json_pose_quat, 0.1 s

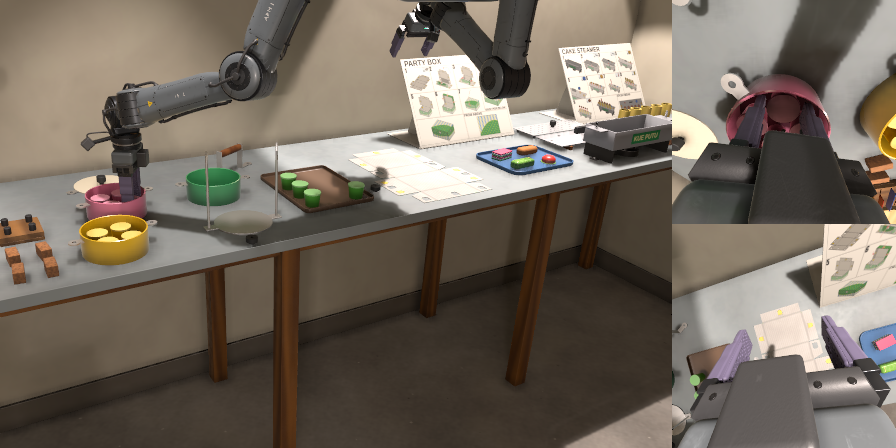R 490 -246 1138, 56 0 -83, 0 -100 0, 94. L 329 584 849, 0 0 -100, -92 40 0, 47. Base. Camera -1246 771 1469, 83 -39 -41, -40 -91 4
{"right": {"position": [0.490, -0.246, 1.138], "rotation": [0.000, -0.956, -0.001, -0.294], "gripper": 0.094}, "left": {"position": [0.329, 0.584, 0.849], "rotation": [0.001, 0.546, -0.837, 0.000], "gripper": 0.047}, "base": [0.000, 0.000, 0.000]}

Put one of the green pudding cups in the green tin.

{"right": {"position": [0.491, -0.246, 1.138]}, "left": {"position": [0.335, 0.571, 0.885], "rotation": [0.002, 0.548, -0.837, -0.001], "gripper": 0.058}}
